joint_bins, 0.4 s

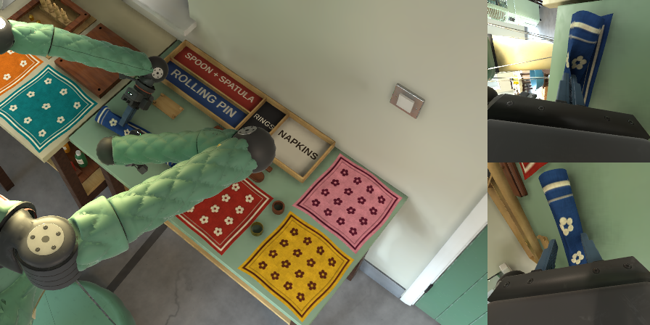R joints 83 33 -126 125 23 -85 36, 623 -118 38, 64 -17 -75, -73 19 -66, 45. L joints 78 14 -113 73 124 -103 -48, 666 7 34, -80 21 -56, 54 -15 -83, 2. Torso joints 735. Base. Camera -160 -813 1809, 43 19 -88, 42 -91 0

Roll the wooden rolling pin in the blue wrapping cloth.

137 136 137 124 182 165 96 129 128 128 128 128 128 128 128 0 128 128 128 128
